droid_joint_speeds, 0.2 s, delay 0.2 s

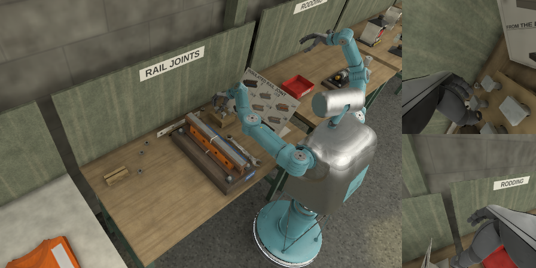R joints 127 62 -60 96 79 -93 87, 549 -333 481, 45 54 -71, 77 -64 0, 83, tips 15 -2 124, 24 96 125, 6 96 125. L joints 99 1 -86 41 47 -72 38, 736 112 102, 1 34 -94, -100 3 0, 42, tips 15 -18 125, 24 -75 125, 6 -75 125. Torso joints 212. Base. Camera -173 1143 1329, 48 -48 -74, -64 -76 8

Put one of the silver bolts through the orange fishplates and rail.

[0.00, 0.00, 0.00, 0.00, 0.00, 0.00, 0.00, 0.14, 0.000, 0.000, 0.000, 0.000, 0.000, 0.000, 0.000, 0.000, 0.000, 0.00, 0.00, 0.00, 0.00, 0.00, 0.00, 0.00, 0.65, 0.000, -0.028, -0.001, -0.001, 0.022, 0.000, 0.000, 0.023, 0.000, 0.000, 0.000, 0.000, 0.00]
